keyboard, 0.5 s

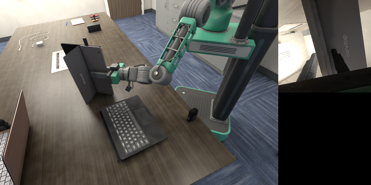R -248 420 601, -95 7 30, -30 0 -95, 36. Camera 570, -5 70 72, 100 7 0

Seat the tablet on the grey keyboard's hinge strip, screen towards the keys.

> a5 w2 x36
